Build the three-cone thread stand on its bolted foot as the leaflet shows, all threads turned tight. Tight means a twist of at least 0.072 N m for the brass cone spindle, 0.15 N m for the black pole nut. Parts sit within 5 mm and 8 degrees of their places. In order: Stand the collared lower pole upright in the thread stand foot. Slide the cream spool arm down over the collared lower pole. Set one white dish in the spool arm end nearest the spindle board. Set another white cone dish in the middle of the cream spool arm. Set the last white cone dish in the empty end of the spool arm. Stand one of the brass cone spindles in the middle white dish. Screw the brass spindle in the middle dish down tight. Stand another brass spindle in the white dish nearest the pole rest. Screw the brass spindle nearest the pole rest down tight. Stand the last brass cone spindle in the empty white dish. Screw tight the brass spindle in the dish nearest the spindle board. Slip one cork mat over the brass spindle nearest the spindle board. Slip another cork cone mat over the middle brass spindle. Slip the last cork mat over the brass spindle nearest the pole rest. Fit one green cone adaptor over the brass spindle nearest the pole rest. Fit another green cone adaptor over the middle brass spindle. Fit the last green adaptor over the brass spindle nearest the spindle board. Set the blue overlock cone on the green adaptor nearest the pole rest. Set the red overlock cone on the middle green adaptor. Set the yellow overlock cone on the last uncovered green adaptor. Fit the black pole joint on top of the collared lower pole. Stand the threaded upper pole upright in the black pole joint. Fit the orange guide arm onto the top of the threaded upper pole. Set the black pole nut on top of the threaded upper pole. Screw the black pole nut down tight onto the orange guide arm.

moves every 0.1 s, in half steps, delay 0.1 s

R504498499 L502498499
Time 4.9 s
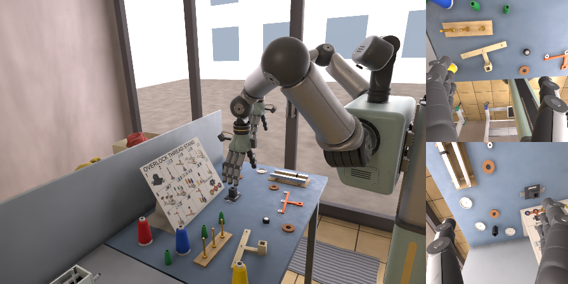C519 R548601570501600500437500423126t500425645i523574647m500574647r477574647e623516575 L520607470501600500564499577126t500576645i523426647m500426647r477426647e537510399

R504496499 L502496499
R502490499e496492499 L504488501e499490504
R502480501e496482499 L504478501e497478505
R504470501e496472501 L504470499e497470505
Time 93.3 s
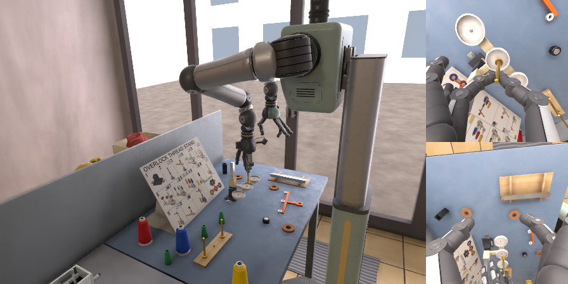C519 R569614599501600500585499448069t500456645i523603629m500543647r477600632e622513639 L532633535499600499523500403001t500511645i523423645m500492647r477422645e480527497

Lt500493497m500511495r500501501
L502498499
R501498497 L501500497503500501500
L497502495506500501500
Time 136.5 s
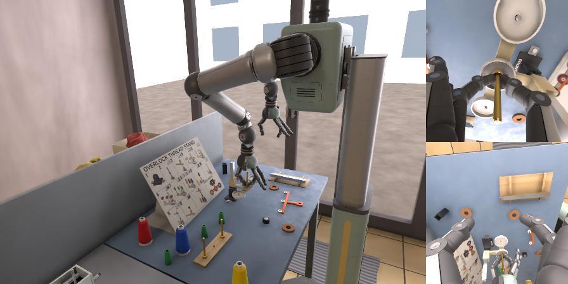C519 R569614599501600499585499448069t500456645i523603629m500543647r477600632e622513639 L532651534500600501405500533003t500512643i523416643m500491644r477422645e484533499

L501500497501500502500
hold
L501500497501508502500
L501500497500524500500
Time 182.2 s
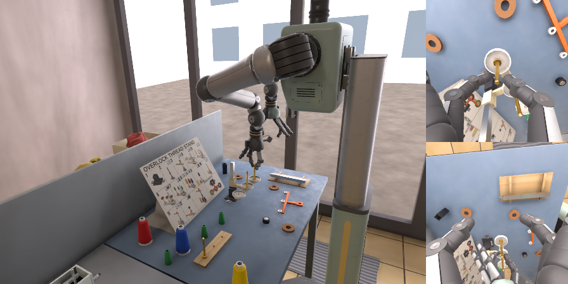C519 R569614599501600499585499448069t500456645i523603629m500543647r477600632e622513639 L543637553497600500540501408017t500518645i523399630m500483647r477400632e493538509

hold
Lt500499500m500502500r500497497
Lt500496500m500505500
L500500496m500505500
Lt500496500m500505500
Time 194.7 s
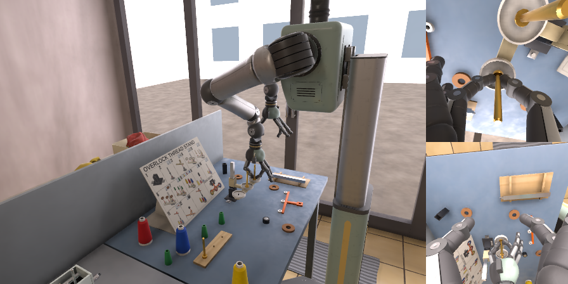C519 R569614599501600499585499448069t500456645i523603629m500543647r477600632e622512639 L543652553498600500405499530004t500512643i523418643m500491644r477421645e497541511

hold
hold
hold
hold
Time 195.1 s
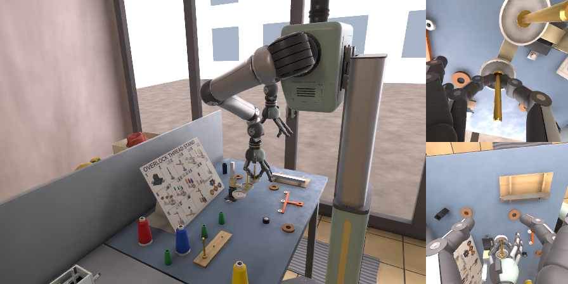C519 R569614599501600499585499448069t500456645i523603629m500543647r477600632e622512639 L543652553499600500404499526003t500512643i523421645m500491645r477422645e497542510

hold
Lt500482491i500501500m500528483
Lt500491497m500514494
Lt500501500i500499500m500499500
L501500497501502502500i500499500
Lm500499500
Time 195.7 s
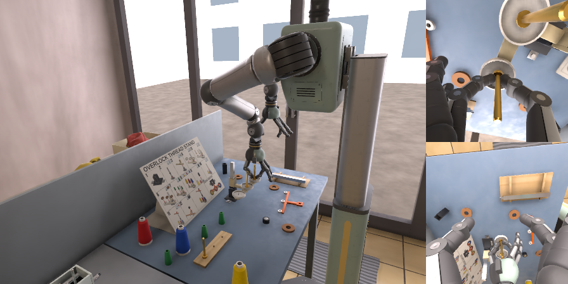C519 R569614599501600499585499448069t500456645i523603629m500543647r477600632e622512639 L543651553499600500404499527005t500513643i523421645m500490645r477422645e497541510

L501494497500498500500t500501500m500498500
L501466497500498500500
L503430498
L504404500
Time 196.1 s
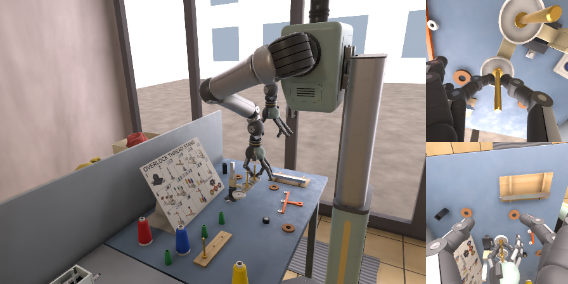C519 R569614599501600499585499448069t500456645i523603629m500543647r477600632e622512639 L543647553499600500404499526008t500514643i523421645m500489645r477422645e496540510

L501398494e479438504
L483424466500498500500e467436488
L465460432500496500500t500501500i500494496m500498501r500493497e452444464
L454492411499494498500t500502500i500487492m500497501r500486492e445470442
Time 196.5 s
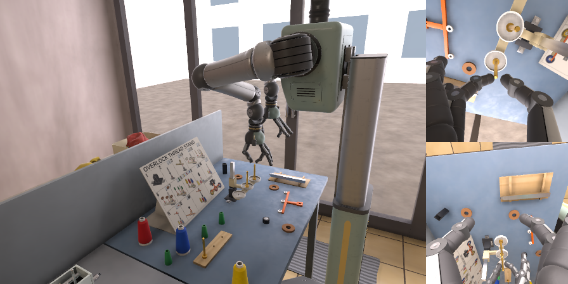C519 R569614599501600499585499448069t500456645i523603629m500543647r477600632e622513639 L541629548498600500403498526008t500514644i523421645m500488645r477422645e490527510

L449510402499494498500t500503501i500483490m500496501r500486492e445494426
L448518400500494500500i500487491m500497501r500487491e443514408
L449518402500494500500t500502501i500489492r500489492
L449518402500494500500r500491493
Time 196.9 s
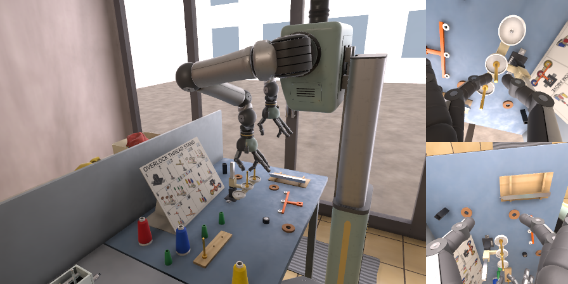C519 R569614599501600499585499448069t500456645i523603629m500543647r477600632e622512639 L530631528499600500402499521014t500517644i523404635m500485646r477406636e478525493

L448516400500494500500i500496497
L449516402500494500500i500496496r500496497
L448518400500494500500m500499500
L447518399499494498500
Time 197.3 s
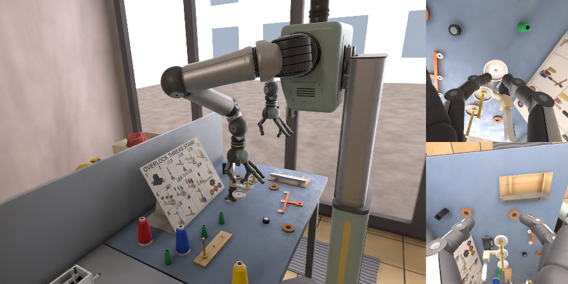C519 R569614599501600499585499448069t500456645i523603629m500543647r477600632e622512639 L518634507499600500401499517015t500517645i523399631m500484646r477398630e469526470

L449516398499494498500e498508351
L450516399500494500500e514514343
L450518399500494500500e524502349
L448516400500494500500e538496357
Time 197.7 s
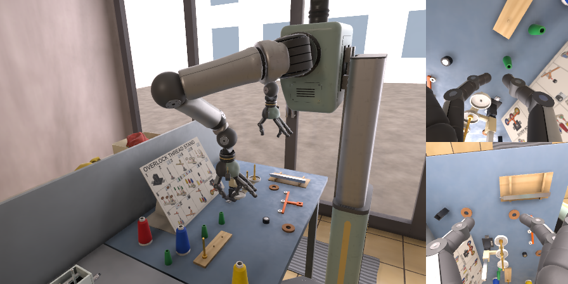C519 R569614599501600499585499448069t500456645i523603629m500543647r477600632e622513639 L507638486500600500401500512016t500517645i523397629m500484646r477398629e469527438

L448516400500494500500e549492369
L451516401500494500500e552484383
L452516403500494500500e557484394
L451516401500494500500e559486409
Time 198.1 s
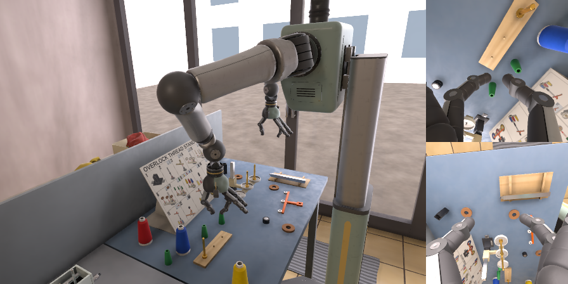C519 R569614599501600500585499448069t500456645i523603629m500543647r477600632e622512639 L496642465501600501400501507016t500517645i523397629m500484646r477398629e478525409

L451516406500494500500
L460512419500494500500
L470508441
L485504467
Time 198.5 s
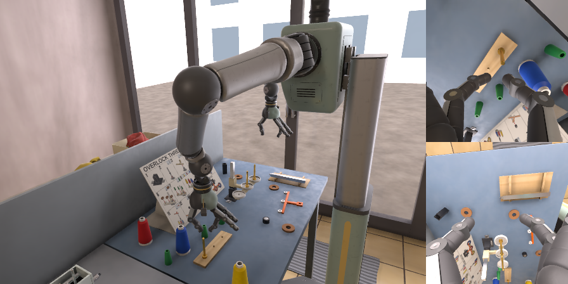C519 R569614599501600500585499448069t500456645i523603629m500543647r477600632e622513639 L486645446501600501400501503016t500517645i523397629m500484646r477398629e490521392

hold
hold
hold
hold
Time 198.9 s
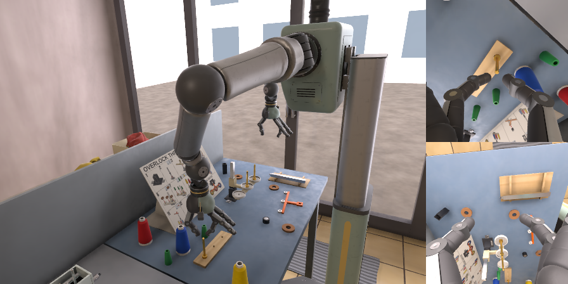C519 R569614599501600500585499448069t500456645i523603629m500543647r477600632e622513639 L484646444501600501400501503016t500517645i523397629m500484646r477398629e492521390

L502498499
L502508499
L502524499
L503534501499498503500
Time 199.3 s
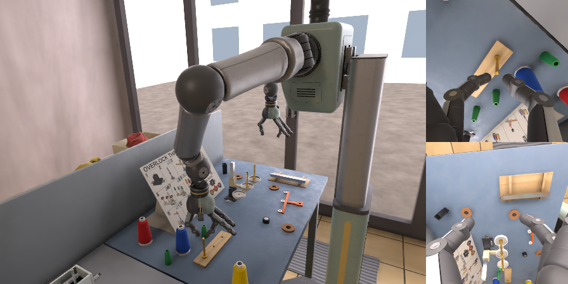C519 R569614599501600500585499448069t500456645i523603629m500543647r477600632e622513639 L484647444501600501400501503016t500517645i523397629m500484646r477398629e492521390

L503534501
L503526501
hold
hold
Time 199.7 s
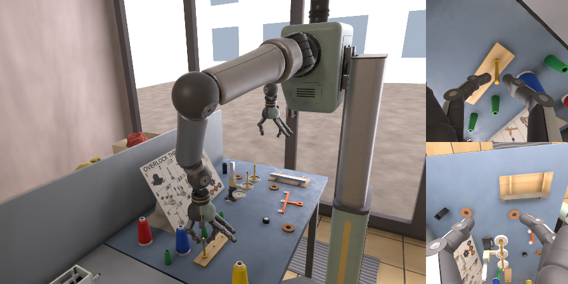C519 R569614599501600500585499448069t500456645i523603629m500543647r477600632e622513639 L484654444500600500400500502016t500517645i523397629m500484646r477398629e489524394

hold
L502498499
Lt500499500m500501500
Lt500496500m500504500
hold
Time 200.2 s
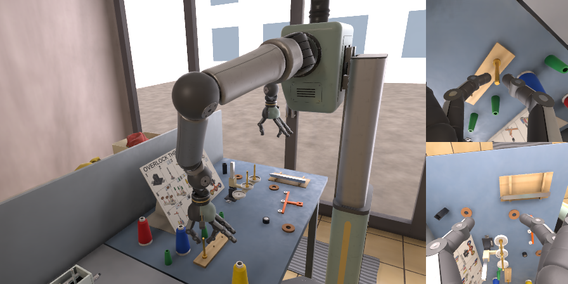C519 R569614599501600500585499448069t500456645i523603629m500543647r477600632e622513639 L484654444500600501400500502016t500517645i523397629m500484646r477398629e489524394

Lt500496500m500504500
Lt500496500m500504500
Lt500496500m500504500
Lt500496500m500504500
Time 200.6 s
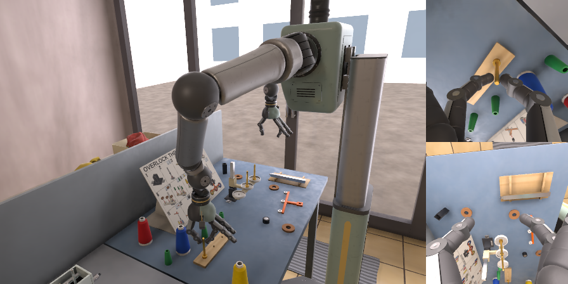C519 R569614599501600500585499448069t500456645i523603629m500543647r477600632e622513639 L484654444500600501400500502007t500513645i523397629m500488646r477398629e489524394

Lt500498499i500500501m500504498
Lt500492497i500504503m500513494r500504503
Lt500487493i500506505m500522488r500506505
L502494499t500485492i500509507m500523487r500506505
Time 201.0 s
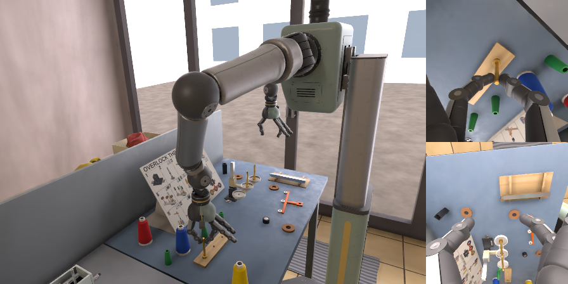C519 R569614599501600500585499448069t500456645i523603629m500543647r477600632e622513639 L484654444500600501400500502004t500512645i523397629m500490646r477399630e489524394

L503466501t500484492i500506505m500523488r500506505
L506436506t500485493i500503502r500506505
L517424527500498500500t500490496i500502501m500516493r500507505
L529430555500494500500t500489495m500519491r500507504
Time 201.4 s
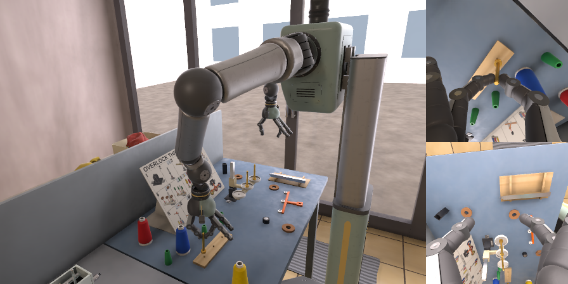C519 R569614599501600500585499448069t500456645i523603629m500543647r477600632e622513639 L485647445500600501400500502002t500510644i523409639m500491646r477406636e492521391

L537454576500492500500t500487494i500504502m500521489r500506504e461500543
L544476590500492500500t500485493i500505503m500524488r500506504
L547488595498490501500i500506503r500507504
L550490596498490501500i500505503m500523488r500503502
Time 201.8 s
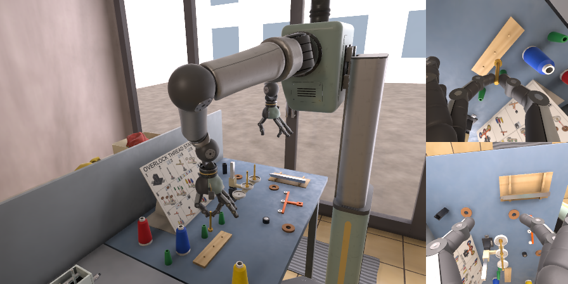C519 R569614599501600500585499448069t500456645i523603629m500543647r477600632e622512639 L492636460500600501400500497002t500510644i523413641m500491646r477413641e485521398

L550488596500490500500i500504502
L550488593500490500500i500504502r500501500e449524619
L550488593501490502500i500502501r500499499e459524628
L550486596501490502500e470522634
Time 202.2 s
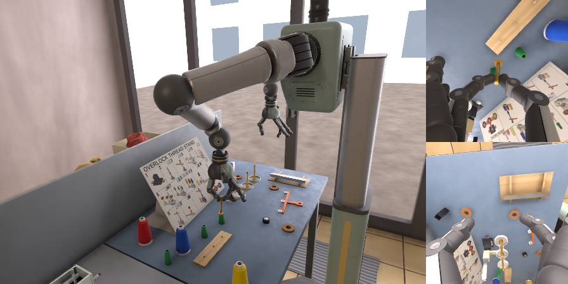C519 R569614599501600500585499448069t500456645i523603629m500543647r477600632e622512639 L503634480499600500401499490002t500510644i523419644m500491646r477417643e473528421

L549488594500490500500i500502500r500502501e481520634
L549488594500490500500e492514636
L548488593500490500500e500494641
L546490589501490502500e509478640
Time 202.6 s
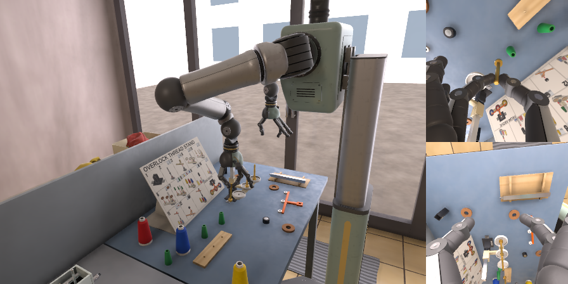C519 R569614599501600500585499448069t500456645i523603629m500543647r477600632e622513639 L513632501498600500402498483002t500510644i523422645m500491646r477418644e469532451

L539500570501492502500e513476612
L527510544e514494569
L513508520502498499500
hold
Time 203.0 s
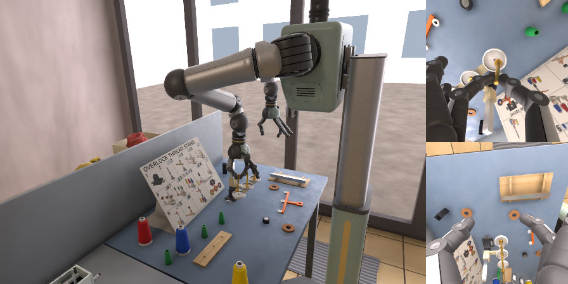C519 R569614600501600499585499448069t500456645i523603629m500543647r477600632e622513639 L521632517497600499403497477002t500510644i523422644m500491646r477419644e471529475

L500500496
hold
hold
L499502498500500496500
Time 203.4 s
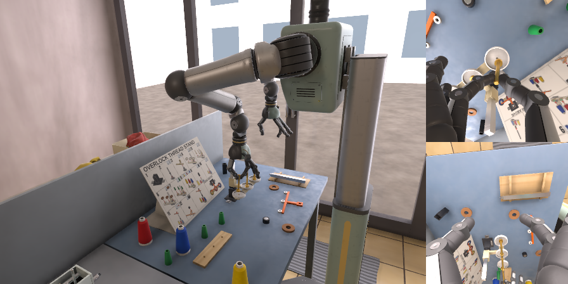C519 R569614599501600500585499448069t500456645i523603629m500543647r477600632e622513639 L521633517498600500403498477002t500510644i523422644m500491646r477419644e471529475

L497506495500500493500
L496508493500500493500
L497506495500500493500
L498506497
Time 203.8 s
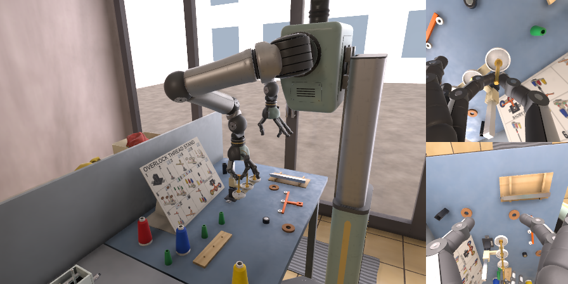C519 R569614599501600499585499448069t500456645i523603629m500543647r477600632e622513639 L521634517502600500403502477002t500510644i523422644m500491646r477419644e471530472

L501508497
L501510497
L501508497
L501504497
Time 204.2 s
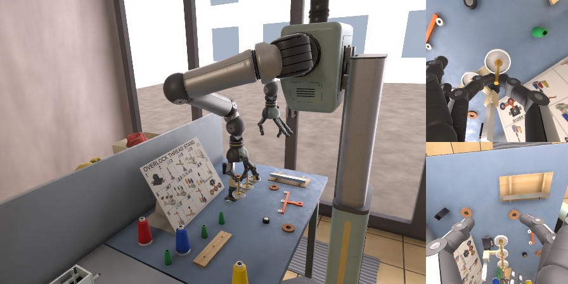C519 R569614599501600499585499448069t500456645i523603629m500543647r477600632e622513639 L520636517504600500403504477002t500510644i523422644m500491646r477419644e471531471

hold
hold
L502498496500500504500
L503498498500506512500t500487494i500501501m500521489r500501500
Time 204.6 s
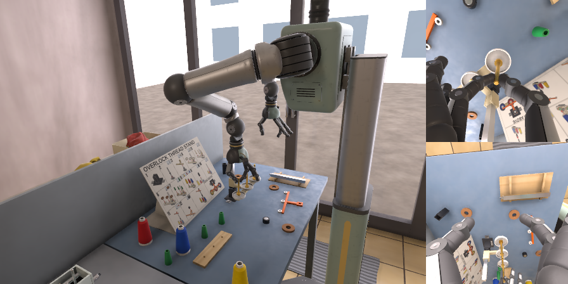C519 R569614599501600499585499448069t500456645i523603629m500543647r477600632e622513639 L520636517504600500403504477002t500510644i523422644m500491646r477419644e471531471

L502498499501542509500
L502498499499580503500t500488494m500519490r500501500
L502500499498596501500t500488495m500519491r500502501e501478521
L502500499498598501500
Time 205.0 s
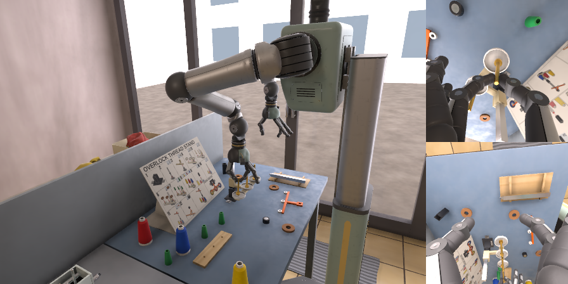C519 R569614599501600499585499448069t500456645i523603629m500543647r477600632e622513639 L521636517499600500400499508002t500510644i523422645m500491646r477420644e471530475

L501498497497600499500t500489495m500518491
L501498497497600499500
L502500499499600498500e502474518
L502500499499598498500
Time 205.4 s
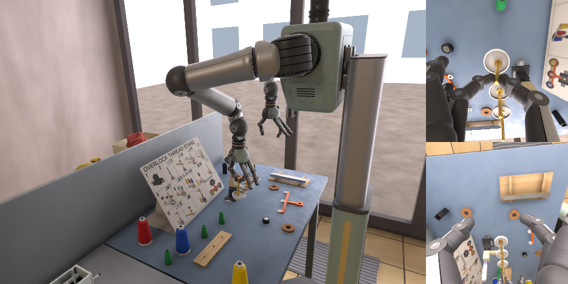C519 R569614599501600499585499448069t500456645i523603629m500543647r477600632e622513639 L521636517498600499432499573002t500511644i523423645m500491646r477422645e472526479

L502498496498598501500
L502498496498600501500
L501500497499600498500e499496498
L501500497499600498500
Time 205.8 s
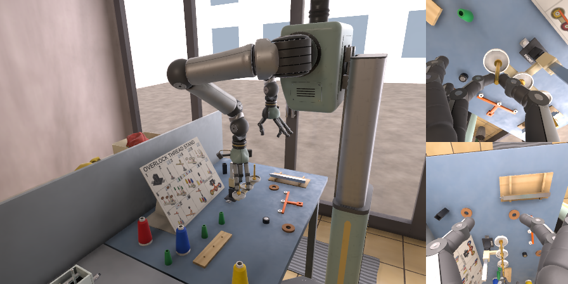C519 R569614599501600499585499448069t500456645i523603629m500543647r477600632e622513639 L521636517498600499500501600002t500511644i523423645m500491646r477422645e472520484

L500500496498600501500e497504495
L501498497498600501500e500508496
L501500497497598499500
L501500497497600499500e498502497
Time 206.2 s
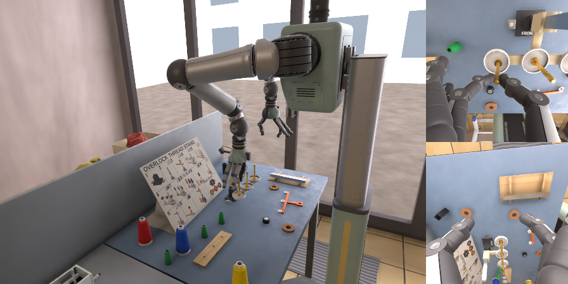C519 R569614599501600499585499448069t500456645i523603629m500543647r477600632e622513639 L521636517498600499568502573002t500511644i523423645m500491646r477422645e472521483

L501500497500602500500
L501500497500600500500
L501498497498598501500
L501500497497592499500
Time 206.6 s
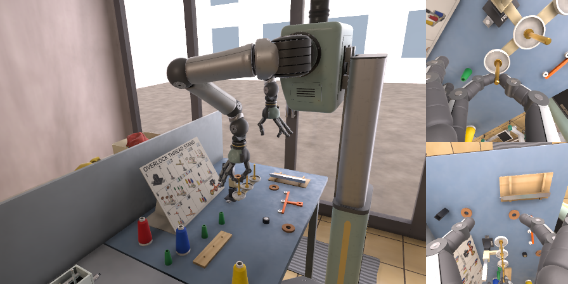C519 R569614599501600499585499448069t500456645i523603629m500543647r477600632e622513639 L521637517498600500600502507002t500511644i523423645m500491646r477422645e472520484

L502500499499560498500
L501498497
L500498496500502500500t500491496m500515493
hold
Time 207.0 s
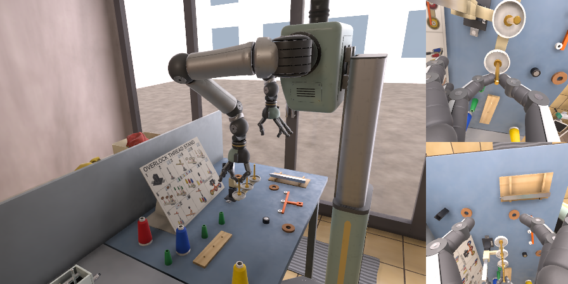C519 R569614599501600499585499448069t500456645i523603629m500543647r477600632e622513639 L521637517499600500593501463002t500511644i523423645m500491646r477422645e473517486

hold
hold
L502500499500502500500t500495498m500508497
Lt500499500m500501500
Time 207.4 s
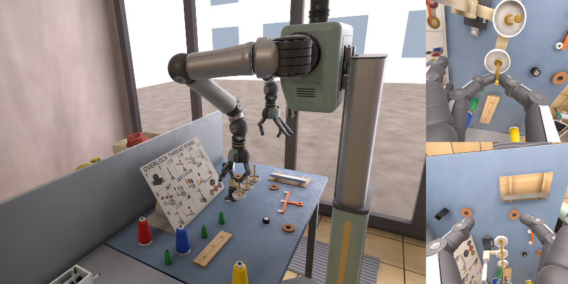C519 R569614599501600499585499448069t500456645i523603629m500543647r477600632e622513639 L521637516499600500593501463002t500511644i523423645m500491646r477422645e473517486

L501498497t500501500m500499500
L499496498500492500500
L499498498501454502500t500501499m500500499
L501500497503414501500t500501500m500499500
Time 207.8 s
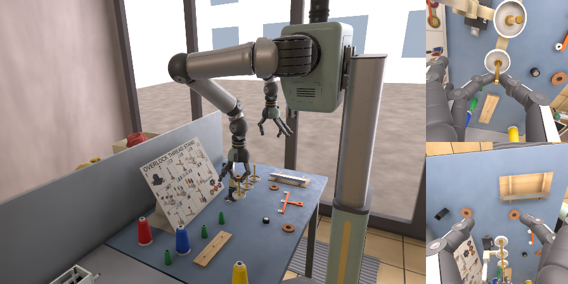C519 R569614599501600499585499448069t500456645i523603629m500543647r477600632e622513639 L521636517499600499595501469006t500512645i523423645m500489647r477422645e473516486

L501500494503396501500t500505500m500496500
L500498496503394501500t500505500m500496500
L501498497503392501500t500504500i500494497r500494497
L502500496503392501500i500486492m500498500r500486492e498520485
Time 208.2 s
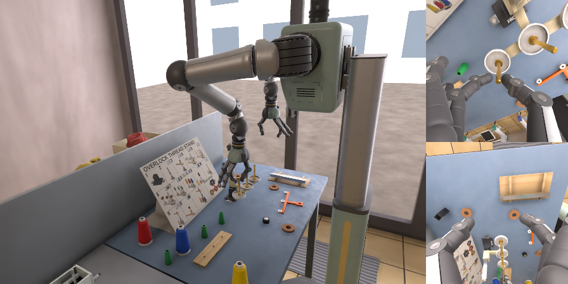C519 R569614599501600499585499448069t500456645i523603629m500543647r477600632e622513639 L520636517498600500590502544013t500516644i523422645m500485646r477422645e472522481

L502500496503394501500i500484490r500486492
L503500498503394501500i500487492r500487491
L501500497503394501500t500501500i500490493r500488491
L500498496503394501500i500493495r500490492
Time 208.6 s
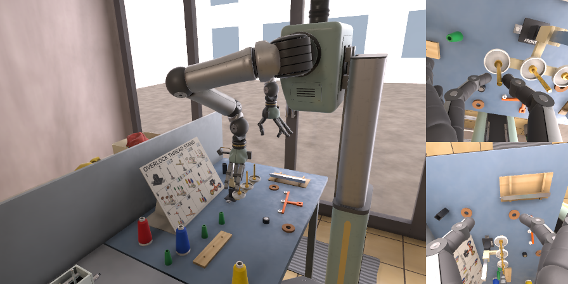C519 R569614599501600499585499448069t500456645i523603629m500543647r477600632e622513639 L521636517498600500531501595015t500517644i523406636m500484646r477407636e472527478

L501498497503394501500i500493495
L502500496503394501500i500495496r500496497e502520487
L502500496503392501500
L502498499503394501500
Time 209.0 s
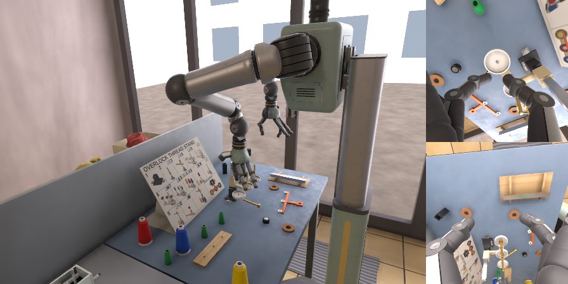C519 R569614599501600499585499448069t500456645i523603629m500543647r477600632e622513639 L521636516498600500454499589016t500518644i523398630m500484646r477397629e472532474

L501500497502394499500i500497497
L501500497503394501500i500496496e502504499
L501500497503392501500i500496496e498488508
L500498500503394501500
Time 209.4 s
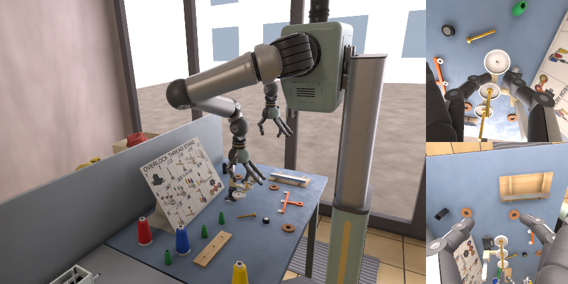C519 R569614599501600500585499448069t500456645i523603629m500543647r477600632e622512639 L521636517498600500404498528016t500518644i523400632m500484646r477397629e472536472

L502498499503394501500e500502500
L501498497503400501500e500494504
L501498497500438500500
L501500497500478500500
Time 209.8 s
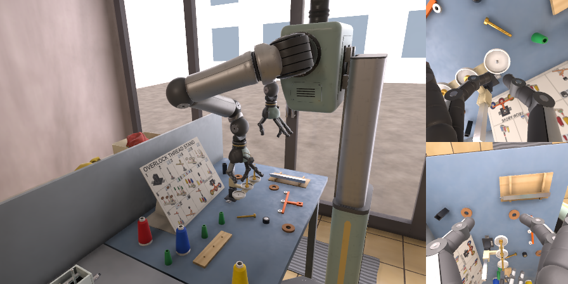C519 R569614599501600499585499448069t500456645i523603629m500543647r477600632e622513639 L521636517498600500410498456016t500518644i523401632m500484646r477397629e472535472

L501500497
hold
hold
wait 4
L513504502500512500500t500503500m500497500
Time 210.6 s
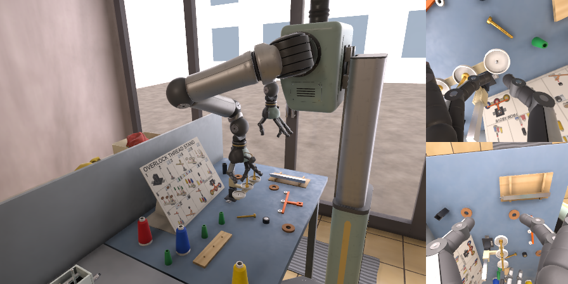C519 R569614599501600499585499448069t500456645i523603629m500543647r477600632e622512639 L521636517498600499412498453016t500518644i523401632m500484646r477397629e472535472

L528510507498524501500
L537514510498532501500
L542516512498536501500
L544516510498538501500
